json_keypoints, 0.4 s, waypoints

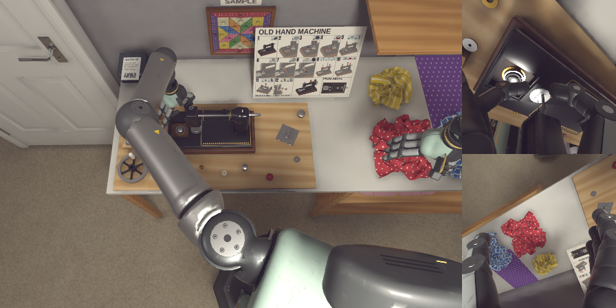R 469 -124 427, 0 0 -100, 0 100 0, 126, tips 0 -75 145, 23 74 147, 0 74 147, -23 74 147. L 477 627 119, 0 -12 -99, 85 -52 6, 22, tips 0 21 129, 23 -99 132, 0 -19 130, -23 -101 131. Base. Camera 34 208 1199, 31 15 -94, 41 -91 -1
{"right": {"points": [469.4, -124.0, 547.1, 469.1, -197.3, 427.3, 469.2, -51.2, 426.9], "thumb": [0.0, -75.3, 145.1], "index": [23.0, 73.7, 146.7], "middle": [0.0, 73.7, 146.7], "ring": [-23.0, 73.7, 146.7]}, "left": {"points": [476.6, 640.9, 238.1, 494.6, 615.9, 120.2, 458.5, 637.8, 117.6], "thumb": [0.0, 21.2, 128.8], "index": [23.0, -99.0, 132.4], "middle": [0.0, -18.7, 130.3], "ring": [-23.0, -100.7, 130.9]}, "base": [0.0, 0.0, 0.000]}

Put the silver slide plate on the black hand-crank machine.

{"right": {"points": [469.5, -124.7, 547.0, 469.1, -198.1, 427.2, 469.2, -52.0, 426.9], "ring": [-23.0, 73.6, 146.8]}, "left": {"points": [557.6, 559.1, 240.9, 567.6, 532.4, 122.4, 544.8, 568.4, 120.1], "thumb": [0.0, 21.1, 128.8], "index": [23.0, -102.8, 128.6], "middle": [0.0, -17.9, 130.2], "ring": [-23.0, -103.1, 128.6]}, "base": [0.0, -0.1, 0.000]}
